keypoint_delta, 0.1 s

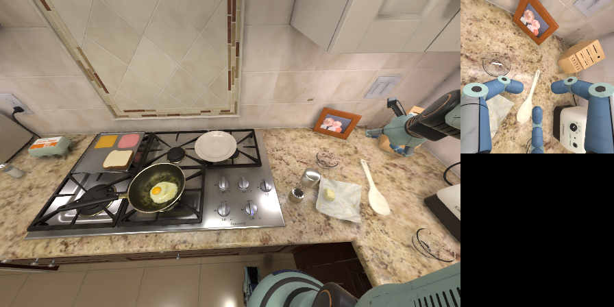R 536 367 382, 38 75 54, 91 -22 -34, 47, tips 0 -32 132, 27 16 132, -27 16 132. Base. Head 5 50. Camera 636, 0 77 64, 100 0 0

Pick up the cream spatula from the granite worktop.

R499500500497501501505499498t500500500i500500500m500500500 B500489497 E499500
